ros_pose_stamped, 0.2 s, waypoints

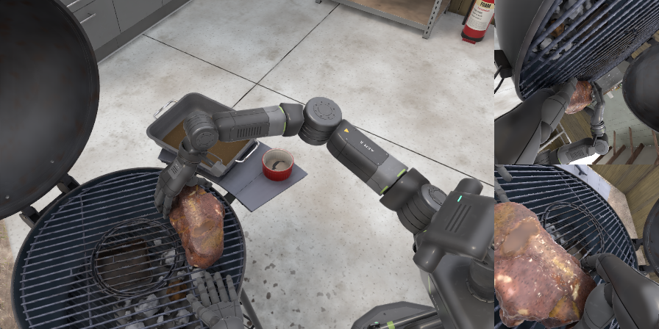R 665 -411 55, -14 -7 -99, 91 39 -16, 96, tips 15 -27 114, 21 110 122, 4 106 125, -13 106 122, -28 102 103. L 639 -159 126, 12 -82 56, -7 56 83, 29, tips 55 -104 74, 27 -141 100, 5 -153 102, -18 -145 97, -39 -121 88. Camera 627 254 971, -12 -63 -77, -98 18 0
right_pose: {position: {x: 0.6647, y: -0.4108, z: 0.0545}, orientation: {x: -0.549, y: -0.832, z: 0.068, w: 0.039}}
right_gripper: {position: 0.0960}
right_thumb: {thumb_x: 0.0147, thumb_y: -0.0271, thumb_z: 0.1144}
right_index: {index_x: 0.0213, index_y: 0.1099, index_z: 0.1224}
right_middle: {middle_x: 0.0042, middle_y: 0.1058, middle_z: 0.1249}
right_ring: {ring_x: -0.0128, ring_y: 0.1058, ring_z: 0.1215}
right_little: {little_x: -0.0278, little_y: 0.1022, little_z: 0.1032}
left_pose: {position: {x: 0.6389, y: -0.1591, z: 0.1256}, orientation: {x: 0.467, y: 0.036, z: 0.062, w: 0.881}}
left_gripper: {position: 0.0286}
left_thumb: {thumb_x: 0.0554, thumb_y: -0.1037, thumb_z: 0.0743}
left_index: {index_x: 0.0266, index_y: -0.1411, index_z: 0.1001}
left_middle: {middle_x: 0.0046, middle_y: -0.1534, middle_z: 0.1023}
left_ring: {ring_x: -0.0178, ring_y: -0.1448, ring_z: 0.0974}
left_little: {little_x: -0.0391, little_y: -0.1212, little_z: 0.0876}

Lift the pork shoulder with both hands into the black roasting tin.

right_pose: {position: {x: 0.6638, y: -0.4113, z: 0.0509}, orientation: {x: -0.549, y: -0.832, z: 0.067, w: 0.039}}
right_thumb: {thumb_x: 0.0148, thumb_y: -0.0268, thumb_z: 0.1139}
right_index: {index_x: 0.0211, index_y: 0.1080, index_z: 0.1232}
right_middle: {middle_x: 0.0042, middle_y: 0.1008, middle_z: 0.1249}
right_ring: {ring_x: -0.0128, ring_y: 0.1008, ring_z: 0.1215}
right_little: {little_x: -0.0278, little_y: 0.1032, little_z: 0.1032}
left_pose: {position: {x: 0.6401, y: -0.1652, z: 0.1242}, orientation: {x: 0.468, y: 0.036, z: 0.062, w: 0.881}}
left_gripper: {position: 0.0287}
left_thumb: {thumb_x: 0.0555, thumb_y: -0.1036, thumb_z: 0.0743}
left_index: {index_x: 0.0269, index_y: -0.1433, index_z: 0.0972}
left_ring: {ring_x: -0.0180, ring_y: -0.1444, ring_z: 0.0976}
left_little: {little_x: -0.0395, little_y: -0.1231, little_z: 0.0847}
